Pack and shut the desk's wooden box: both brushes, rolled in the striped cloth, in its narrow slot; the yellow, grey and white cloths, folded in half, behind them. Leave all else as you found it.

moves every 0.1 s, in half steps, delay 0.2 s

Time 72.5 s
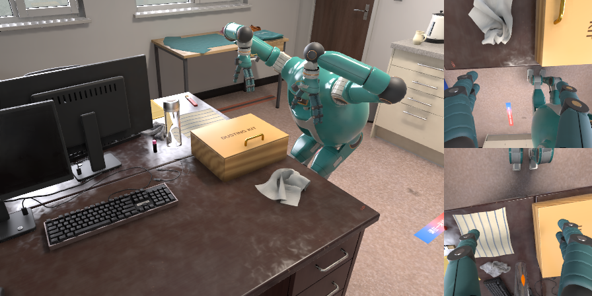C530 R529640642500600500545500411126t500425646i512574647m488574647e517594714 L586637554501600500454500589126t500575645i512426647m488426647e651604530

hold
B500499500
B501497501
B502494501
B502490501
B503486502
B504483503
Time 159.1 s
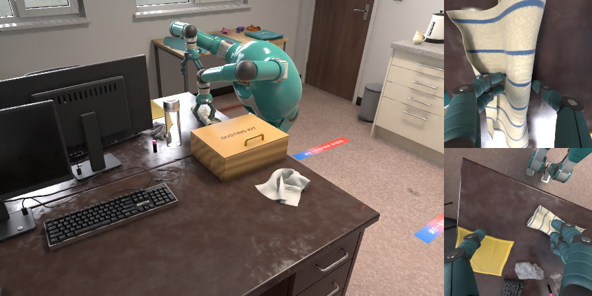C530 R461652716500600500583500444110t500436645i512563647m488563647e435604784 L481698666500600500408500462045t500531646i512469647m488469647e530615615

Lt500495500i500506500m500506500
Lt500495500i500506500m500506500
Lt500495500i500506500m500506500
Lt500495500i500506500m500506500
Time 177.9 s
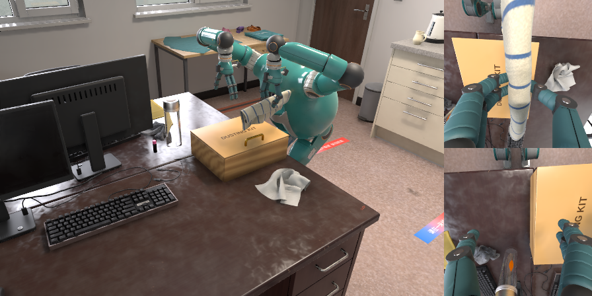C530 R506642624500600500555500416126t500425645i512574647m488574647e482596693 L554636576500600500555500417023t500522645i512481647m488484647e621598551

hold
B500504500
B500511500
B500519500
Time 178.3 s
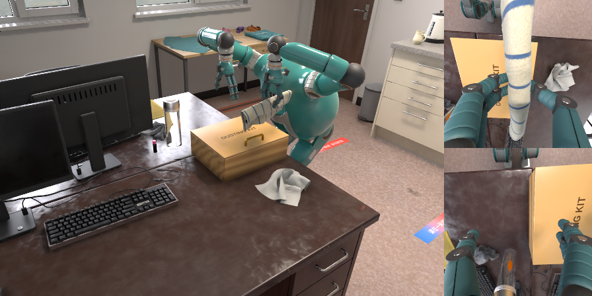C530 R507642623500600500555500416126t500425645i512574647m488574647e483596692 L554636575500600500555500417023t500522645i512481647m488484647e621598550

R503500495500500500500 B500526500
B500530499
B500531499
B500530500
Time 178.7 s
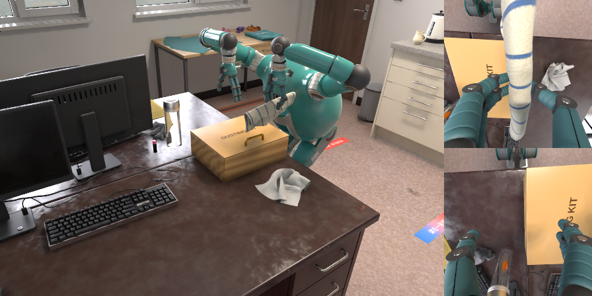C530 R511642617500600500555500416126t500425645i512574647m488574647e487596686 L558636569500600500555500417023t500522645i512481647m488484647e625598544

B500528500
B500523500
B500516500
B500508500
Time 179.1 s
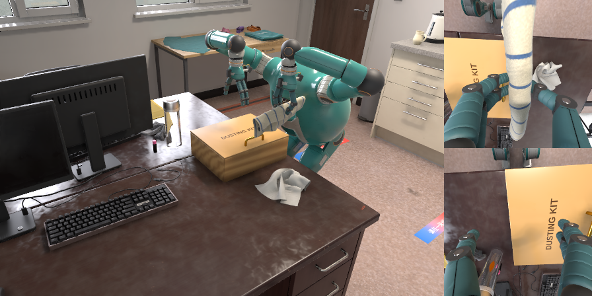C530 R519642606500600500555500416126t500425645i512574647m488574647e494596675 L566636558500600500555500417023t500522645i512481647m488484647e633598533

hold
hold
B500501500
B500503500
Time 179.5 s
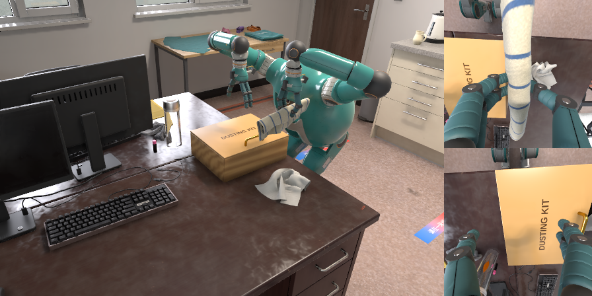C530 R521642602500600500555500416126t500425645i512574647m488574647e497596671 L568636554500600500555500417023t500522645i512481647m488484647e635599529

B500504500
B500504500
B500505500
B500506500
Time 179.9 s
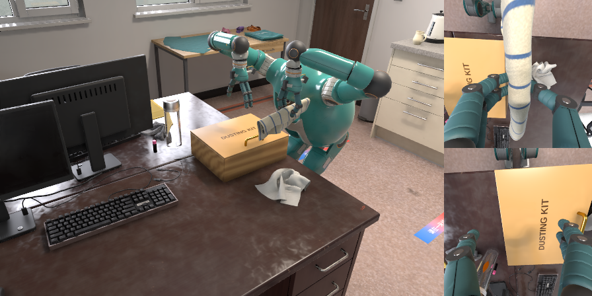C530 R522642602500600500555500416126t500425645i512574647m488574647e497596671 L569636553500600500555500417023t500522645i512481647m488484647e636598528

B499507500
B499508500
B500508500
B500508500
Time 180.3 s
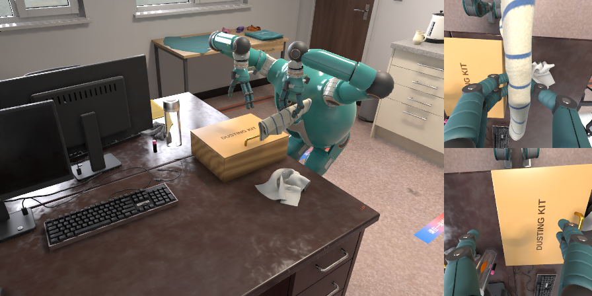C530 R523642600500600500555500416126t500425645i512574647m488574647e499596669 L570636551500600500555500417023t500522645i512481647m488484647e637598526

B500509500
B500509500
B500510500
B500510499
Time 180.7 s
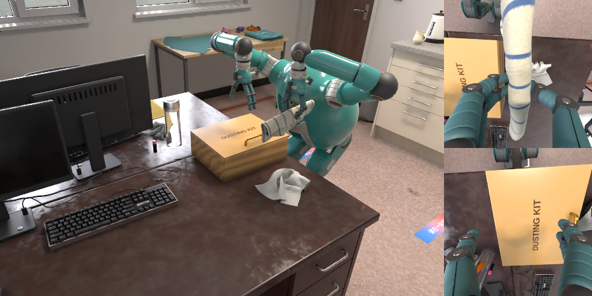C530 R525642597500600500555500416126t500425645i512574647m488574647e501596666 L572636548500600500555500417023t500522645i512481647m488484647e639598523

B500510499
B500510500
B500511500
B500511500
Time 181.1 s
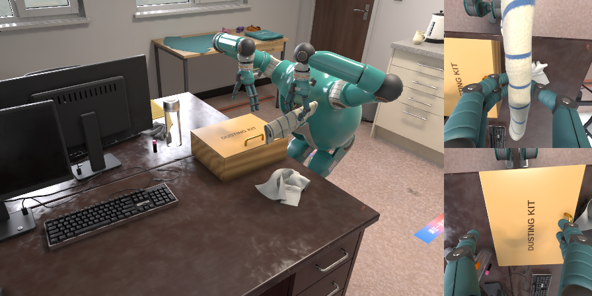C530 R527642593500600500555500416126t500425645i512574647m488574647e504596662 L575636545500600500555500417023t500522645i512481647m488484647e642598519

B500511500
B500511500
B500510500
B500510500
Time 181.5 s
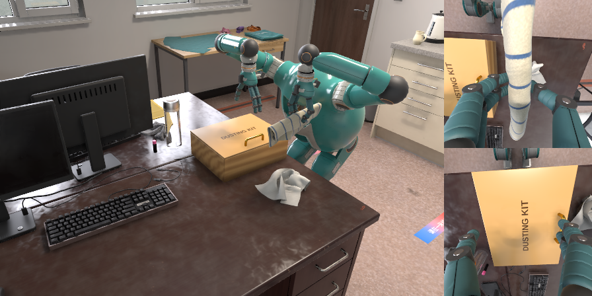C530 R530642589500600500555500416126t500425645i512574647m488574647e506596658 L577636541500600500555500417023t500522645i512481647m488484647e644598515

B500510500
B500509500
B500509500
B500508500
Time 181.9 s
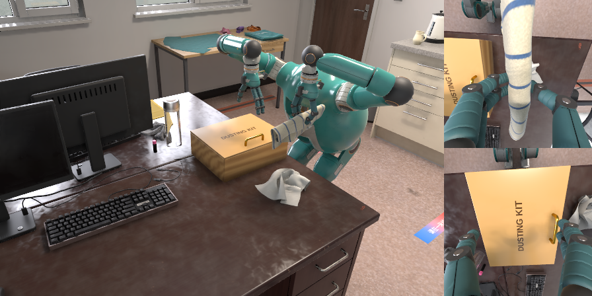C530 R533642585500600500555500416126t500425645i512574647m488574647e509596654 L580636537500600500555500417023t500522645i512481647m488484647e647598512

B500508500
B500507500
B500507500
B500506500
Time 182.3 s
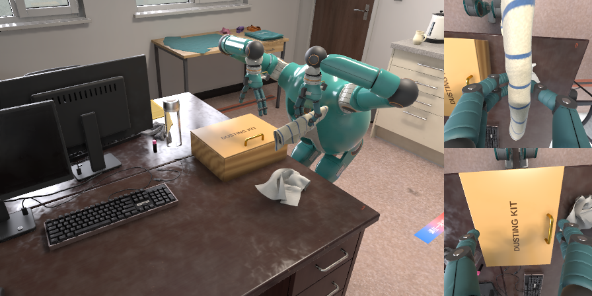C530 R535642582500600500555500416126t500425645i512574647m488574647e511596651 L582636534500600500555500417023t500522645i512481647m488484647e649598508

B500505500
B500504500
B500504500
hold
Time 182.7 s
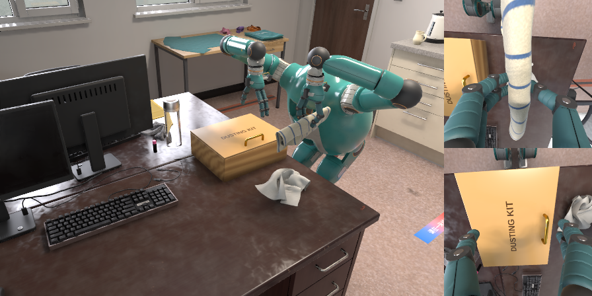C530 R536642580500600500555500416126t500425645i512574647m488574647e512596649 L583636532500600500555500417023t500522645i512481647m488484647e650598506

B500502500
hold
hold
hold
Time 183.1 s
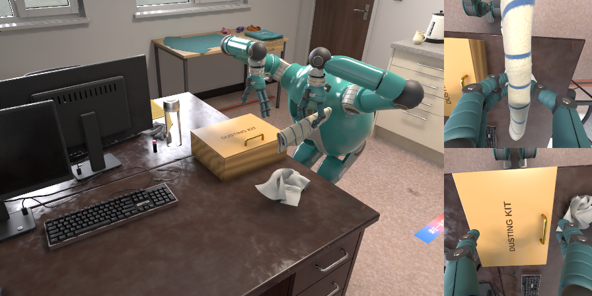C530 R537642579500600500555500416126t500425645i512574647m488574647e513596648 L584636531500600500555500417023t500522645i512481647m488484647e651598505

hold
R501500496t500501500i500499500m500499500
R502500491t500504500i500496500m500496500
R501502485t500508503i500494502m500494502
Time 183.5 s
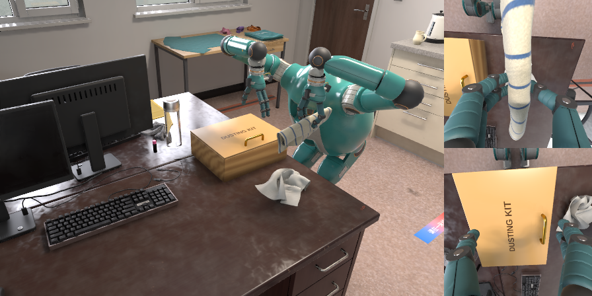C530 R537642579500600500555500416126t500425645i512574647m488574647e513596648 L584636531500600500555500417023t500522645i512481647m488484647e651598505

R502504481t500503500i500497500m500498500
R501504477t500503499i500496499m500496499
R502504475m500498499
R502506475t500503499i500497499m500497499
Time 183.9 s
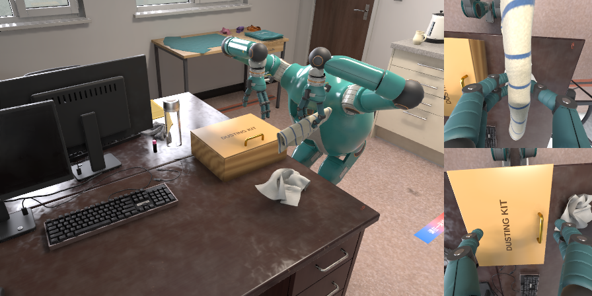C530 R537642575500600500555500416121t500431647i512569647m488569648e514596645 L584636531500600500555500417023t500522645i512481647m488484647e651598505

R502508475t500503500i500495500m500496500
R501510475t500504500i500494500m500495500
R501510477t500507500i500494500m500492500
R501510479t500509500i500495500m500495500
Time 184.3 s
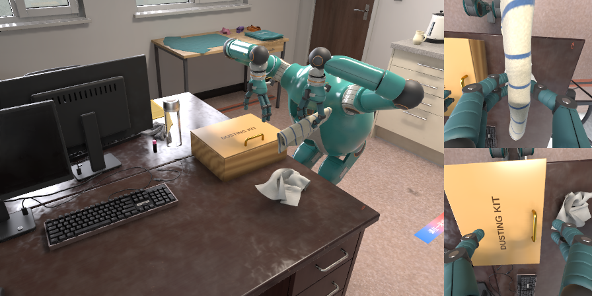C530 R538644570500600500555500416113t500434645i512563646m488564647e516597640 L584636531500600500555500417023t500522645i512481647m488484647e651598505

R501510479500498500500t500509500i500494500m500492500
R499512480t500507500i500494500m500495500
R500512482t500506500i500494500m500492500
R500512484t500506500i500494500m500495500
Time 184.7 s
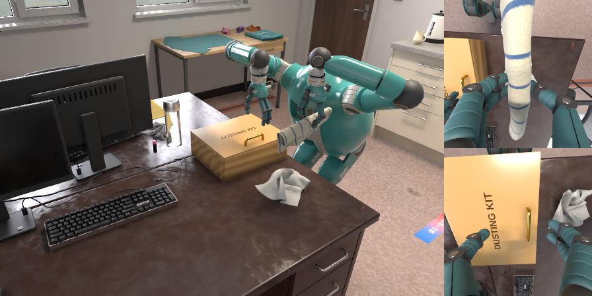C530 R538646565500600500555500417095t500444645i512556646m488556647e518599636 L584636531500600500555500417023t500522645i512481647m488484647e651598505

R500512484t500506500i500494500m500492500
R500514484t500506500i500494500m500495500
R499514486t500507500i500494500m500495500
R499514486t500507500i500494500m500495500
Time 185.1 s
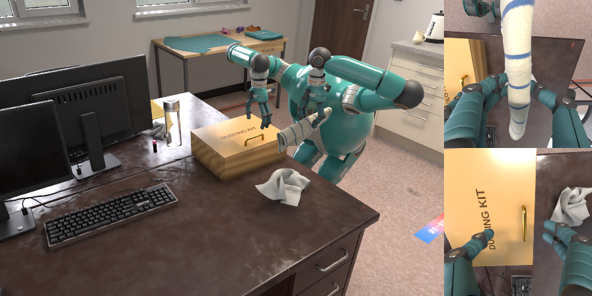C530 R538649561500600500555500417081t500451645i512549646m488549647e519601632 L584636531500600500555500417023t500522645i512481647m488484647e651598505

R499516486t500506500i500491500m500491500e506502490
R499518488t500506500i500495500m500495500
R497520488i500492500m500492500
R498524490t500504500i500495500m500495500
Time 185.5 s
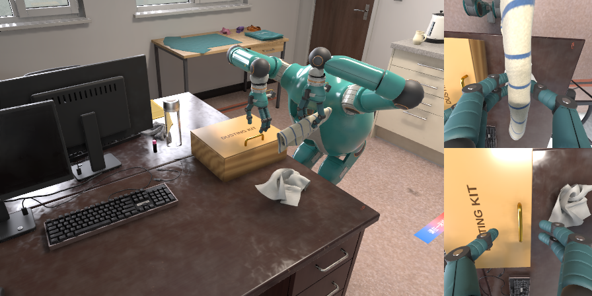C530 R538652558500600500555500417066t500459646i512541646m488541647e520602629 L584636531500600500555500417023t500522645i512481647m488484647e651598505

R499524494t500505500i500495500m500495500
R500526498t500505500i500495500m500495500
R500528500t500505500i500495500m500495500
R500528500t500505500i500495500m500495500
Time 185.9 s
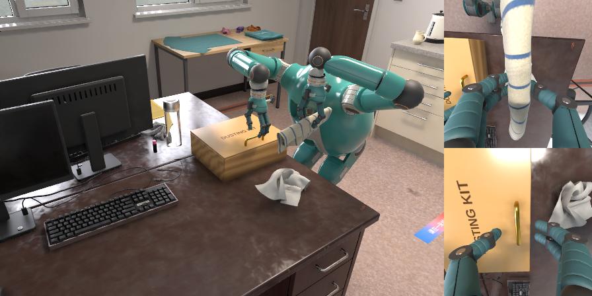C530 R537657556500600500555500417054t500464646i512535646m488536647e520605628 L584636531500600500555500417023t500522645i512481647m488484647e651598505

R500526500t500505500i500495500m500495500
R500520500i500498500m500497500
R500514500t500513497i500491498m500490498
R500508500t500505499i500497500m500496499
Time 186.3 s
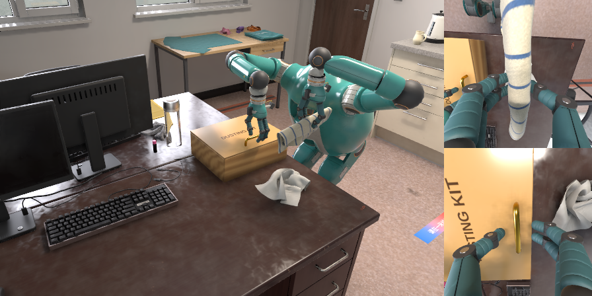C530 R537663556500600500555500417043t500470646i512530646m488530647e519608628 L584636531500600500555500417023t500522645i512481647m488484647e651598505

Rt500498500i500500501m500500501
Rm500503501
Rt500495501
Rt500503501i500496500m500496500
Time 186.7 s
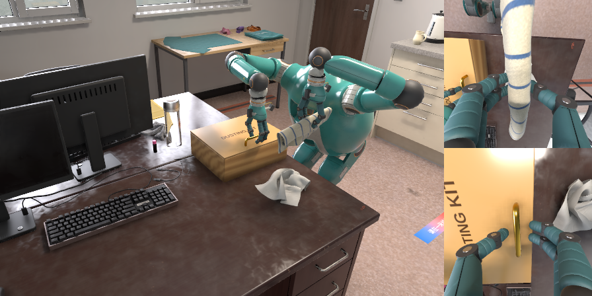C530 R537665556500600500555500417035t500474645i512527647m488526646e518609628 L584636531500600500555500417023t500522645i512481647m488484647e651598505

Ri500494500m500495500
Rt500505500m500495500
Rt500506500i500494500m500495500
Rt500506500i500494500m500495500
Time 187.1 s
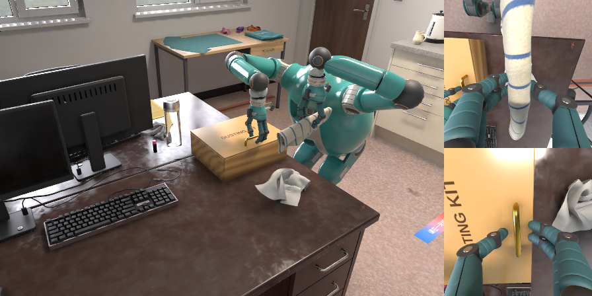C530 R537665556500600500555500417031t500475646i512524647m488523647e518609628 L584636531500600500555500417023t500522645i512481647m488484647e651598505

Rt500505500i500494500m500495500
Rt500505500i500494500m500495500
Rt500505500i500494500m500495500
Rt500505500i500494500m500495500
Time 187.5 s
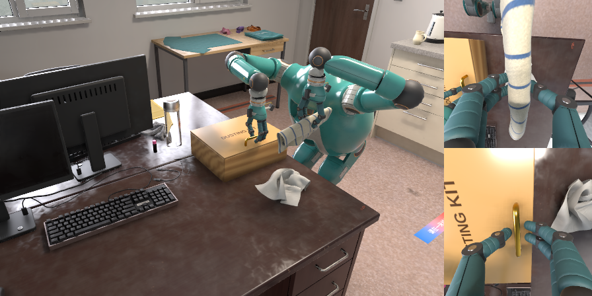C530 R537665556500600500555500417019t500482646i512517647m488518647e518609628 L584636531500600500555500417023t500522645i512481647m488484647e651598505

Rt500505500i500494500m500495500
Rt500505500i500494500m500495500
Rt500505500i500494500m500495500
Rt500500499i500494500m500495500
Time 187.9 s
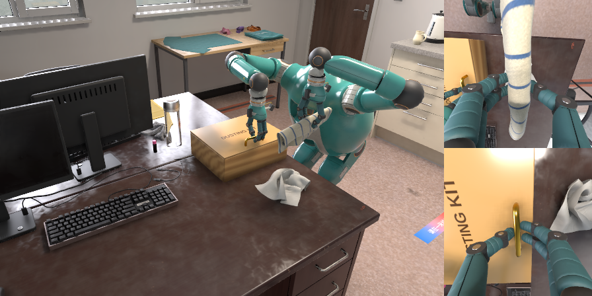C530 R537665556500600500555500417007t500487646i512510647m488512647e518609628 L584636531500600500555500417023t500522645i512481647m488484647e651598505

Rt500499499i500499499m500494500
Rt500507497i500494497m500496498
Rt500519492i500487494m500490495
Rt500528485i500479489m500483490
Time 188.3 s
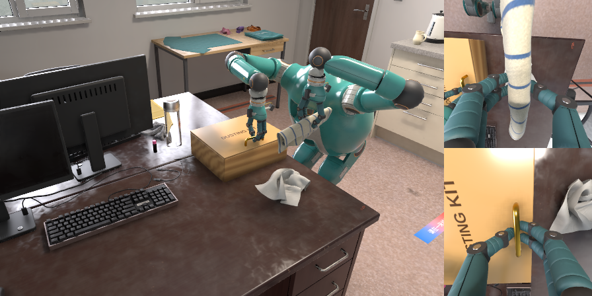C530 R537665556500600500555500417003t500487646i512507647m488507647e518609628 L584636531500600500555500417023t500522645i512481647m488484647e651598505

Rt500528483i500479488m500482489
Rt500523485i500482489m500484491
Rt500522486i500483490
hold
Rm500486493
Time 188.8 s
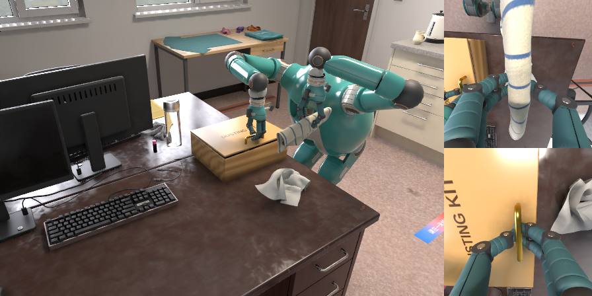C530 R537665557500600500555500417000t500497643i512500644m488501643e518609628 L584636531500600500555500417023t500522645i512481647m488484647e651598505

hold
hold
Rm500486492
R503492497498500500500
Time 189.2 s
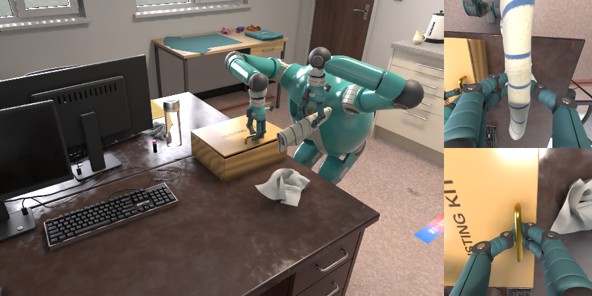C530 R537665556500600500555500417000t500497643i512500644m488500643e518609628 L584636531500600500555500417023t500522645i512481647m488484647e651598505

R502486500496500499500
R498476502493498495500
R497468507490498492500
R494460510486500491500e482484537
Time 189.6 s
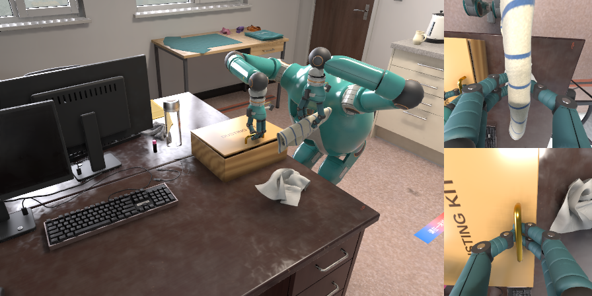C530 R537664557501600499555499417000t500497643i512500644m488500643e518608629 L584636531500600500555500417023t500522645i512481647m488484647e651598505

R492454512483500489500e481480543
R491450514483500489500
R489450517483500488500
R488452517483500488500
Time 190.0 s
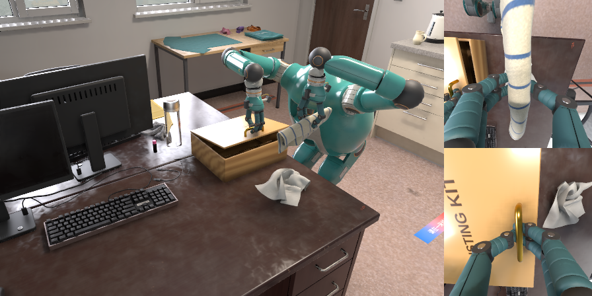C530 R536656558507599489555487418000t500497642i512500644m488500643e514606636 L584636531500600500555500417023t500522645i512481647m488484647e651598505

R488454519483500489500
R486454522483500489500
R485454524483500488500
R483458524483500488500
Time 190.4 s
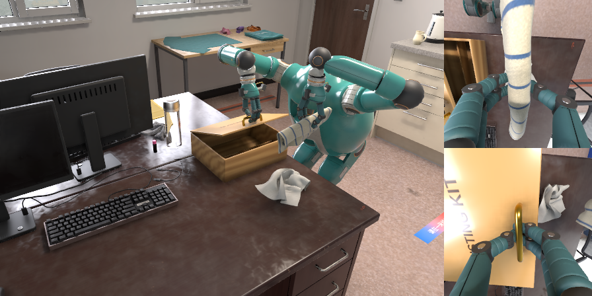C530 R533646562515596476553471420000t500497642i512500644m488500643e509605647 L584636531500600500555500417023t500522645i512481647m488484647e651598505

R483460526485500487500
R483462524485500489500
R483468522486500491500e492502545
R486476520488500492500e494502536
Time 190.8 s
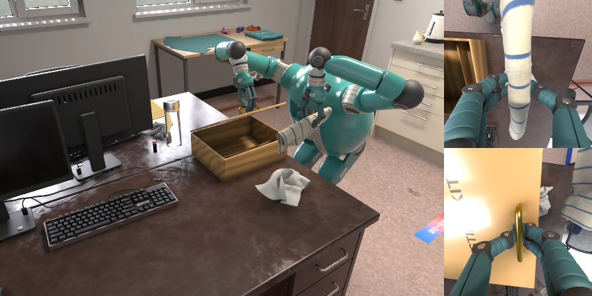C530 R530637567524590464550457425000t500497642i512500644m488500643e505606658 L584636531500600500555500417023t500522645i512481647m488484647e651598505

R491482514492500494500e496502528
R495490507
R498494502
R500498500500500500500
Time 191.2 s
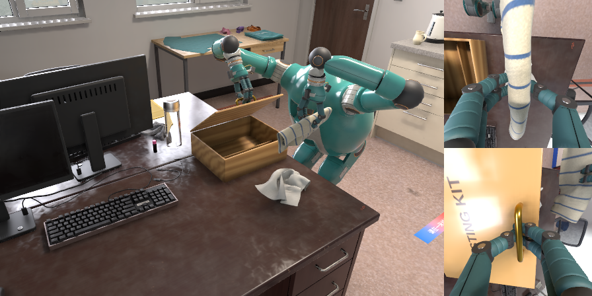C530 R527631571529585456547447429000t500497642i512500644m488500643e503607666 L584636531500600500555500417023t500522645i512481647m488484647e651598505

R500498500
hold
hold
R497494505498500498500
R492486512493500495500
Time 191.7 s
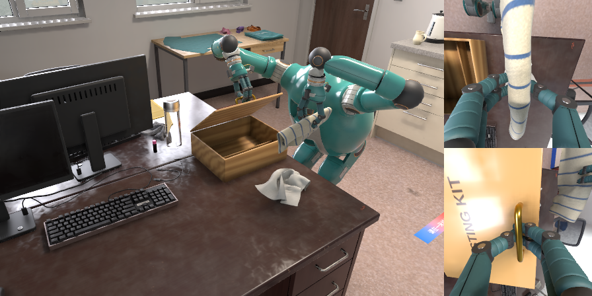C530 R527631572529585455547447430000t500497642i512500644m488500643e503607667 L584636531500600500555500417023t500522645i512481647m488484647e651598505

R486480520490500494500
R481474527488500492500
R477470534483500489500
R474470539480500486500
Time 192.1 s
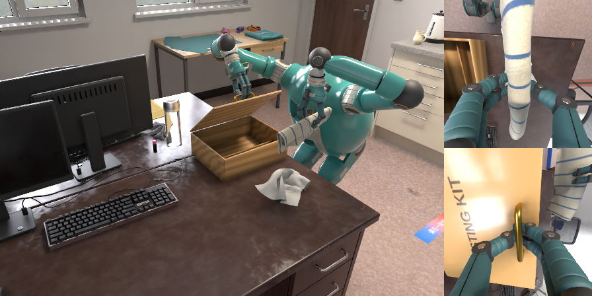C530 R525628574532582452545442432000t500497642i512500644m488500643e503608671 L584636531500600500555500417023t500522645i512481647m488484647e651598505

R471472544480500486500
R469474544480500486500
R469476546480498486500e506516560
R467480546480498486500
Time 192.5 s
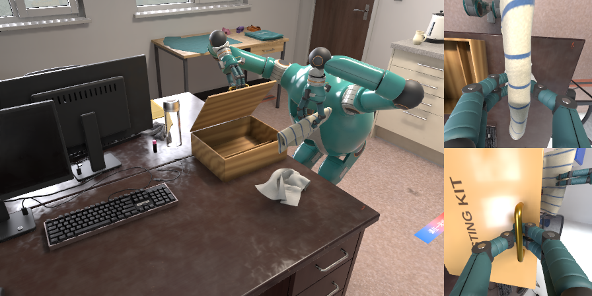C530 R520622582539571441539430441000t500497642i512500644m488500643e502613683 L584636531500600500555500417023t500522645i512481647m488484647e651598505

R467482546480500486500
R467486546480500486500
R468490548481500488500
R466492549481500488500
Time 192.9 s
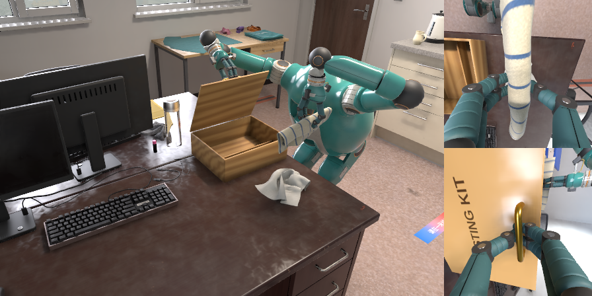C530 R513617592546557431531418453000t500498642i512500644m488500643e503617696 L584636531500600500555500417023t500522645i512481647m488484647e651598505

R466496549480500486500
R468500548480500486500
R471502544483500488500e512526534
R475502536485500489500e511528528
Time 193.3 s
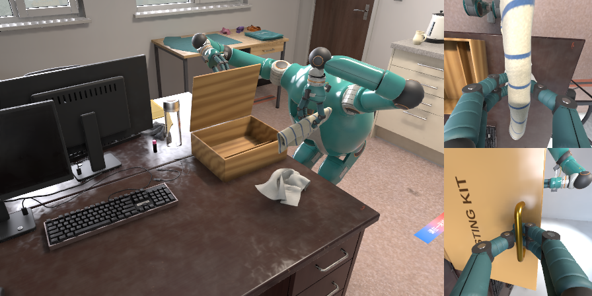C530 R506615602550541424523409466000t500498642i512500644m488500643e506621708 L584636531500600500555500417023t500522645i512481647m488484647e651598505

R482502529488500492500e506518517
R488502519493500495500e505516513
Re501510504
R498500502
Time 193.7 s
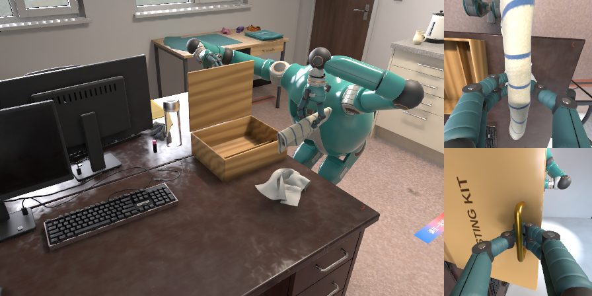C530 R501615610553528420515404477000t500498642i512500644m488500643e509626714 L584636531500600500555500417023t500522645i512481647m488484647e651599505

R500500500
hold
hold
R497502505
R496502509498500498500t500516490i500487493m500490494
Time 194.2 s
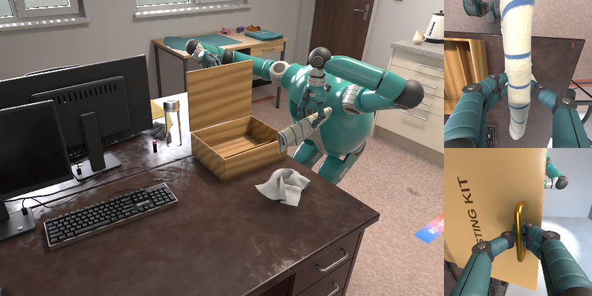C530 R500615612553526419515404478000t500498642i512500644m488500643e509627715 L584636531500600500555500417023t500522645i512481647m488484647e651598505

R494502510t500510494i500492496m500495497e498510500
R494502510t500504498i500497499m500500499e498516500
R494502510t500498501i500502501m500504502
R494502510498500498500t500496501i500503501m500505502
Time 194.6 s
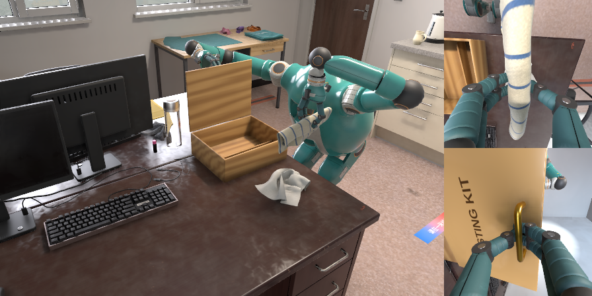C530 R499615613553525419514403479000t500497642i512501644m488502644e509628716 L584636531500600500555500417023t500522645i512481647m488484647e651598505

R494502510e498510500
R492504510e498514500
R494504510e497512503
R494504510t500504498i500497499m500497499e502512498
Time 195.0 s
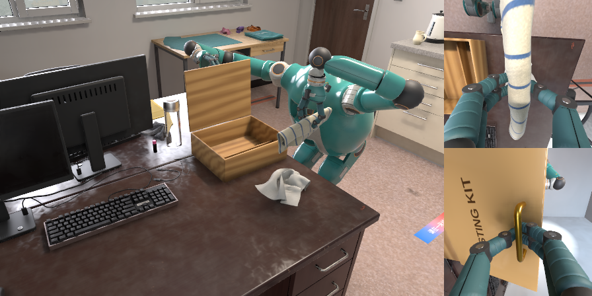C530 R498616615553524419513403480000t500494644i512503646m488506645e509631716 L584636531500600500555500417023t500522645i512481647m488484647e651599505

R494504510498500498500t500515492i500489494m500488494e500512502
R494502510t500523485i500481489m500481490e500508502
R494502508t500517490i500486492m500487493e500512500
R494502508i500486493m500488494e497512497
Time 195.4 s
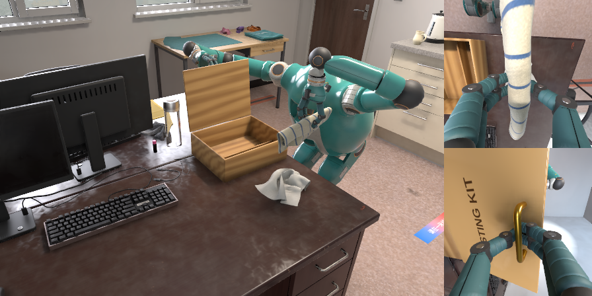C530 R497617617554523419513403481000t500497642i512502645m488503644e509633716 L584636531500600500555500417023t500522645i512481647m488484647e651598505

R494502510498500498500t500519488i500483491m500485492e500510502
R494504510e500514500
R494502512e497514497
R500500500t500520488i500483490e500498500
